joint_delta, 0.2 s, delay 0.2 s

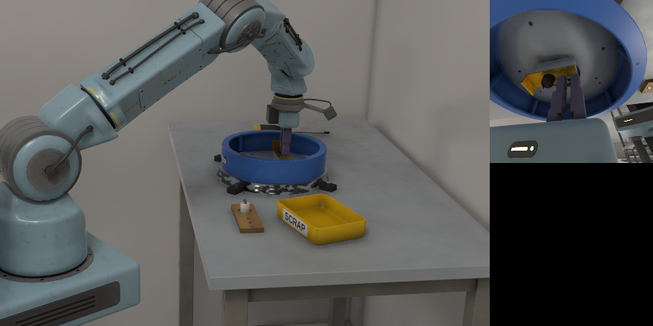R joints 10 56 34 72 -52 73 -140, 685 78 69, -1 0 -100, -53 -85 1, 7. Torso joints 459. Camera -506 -1114 609, 63 70 -32, 75 -66 3

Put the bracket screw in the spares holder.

R501492500499502508494493
